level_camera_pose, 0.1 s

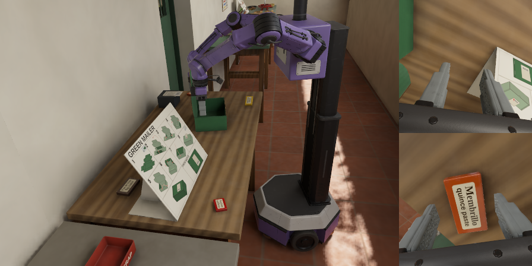R -79 728 1943, 1 100 0, -66 0 -76, 80. L -34 589 1289, 0 100 0, 1 0 -100, 45. Base. Camera 781, -4 48 88, 100 8 0
R480682736501600500434500424080 L491647572500600500501500400045 B500500500

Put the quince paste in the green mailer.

R480682736500600500434500425080 L492647572
